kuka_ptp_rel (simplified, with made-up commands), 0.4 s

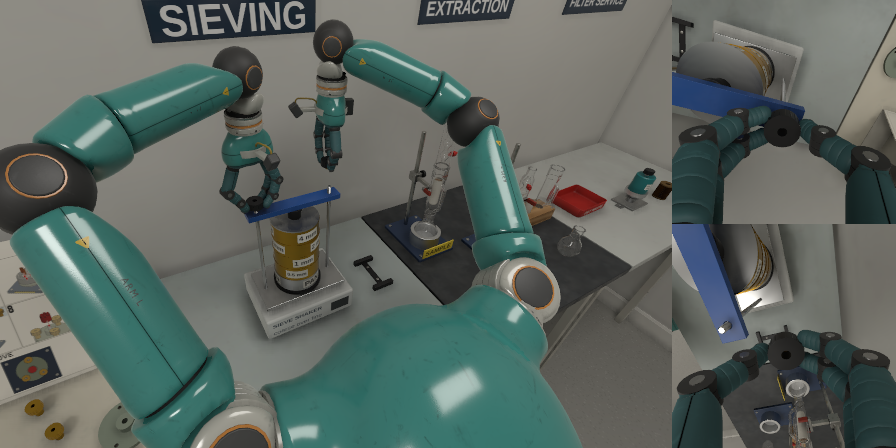R joints 147 56 -79 76 -61 110 -111, 513 -113 347, 0 2 -100, 98 -19 -1, 23, tips 0 -20 145, 12 20 146, -12 20 146. L joints 165 56 -103 90 -46 95 165, 455 76 332, 0 0 -100, -22 98 0, 23, tips 0 20 145, 12 -19 146, -12 -20 146. Torso joints 359. Base. Camera -99 218 729, 67 -39 -63, -48 -88 4

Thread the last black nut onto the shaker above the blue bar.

R: PTP_REL {A1 4.77, A2 -1.34, A3 1.40, A4 -2.09, A5 2.95, A6 4.15, A7 -30.98}
R: GRIP(8.3)
L: PTP_REL {A1 0.12, A2 -0.02, A3 0.04, A4 -0.09, A5 0.03, A6 0.12, A7 0.01}
L: GRIP(8.3)
